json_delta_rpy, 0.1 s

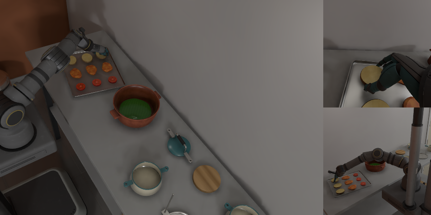R 612 346 25, 29 34 -89, 76 -65 0, 39, tips 13 4 105, 13 73 106, 5 37 58. Base. Camera 51 -738 1082, 46 44 -77, 80 -58 15

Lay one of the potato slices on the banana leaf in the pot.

{"arm": {"position": {"x": -0.7, "y": -17.1, "z": 13.2}, "rotation": {"roll": 0.0, "pitch": 0.0, "yaw": -3.2}, "grip": 0.29}}
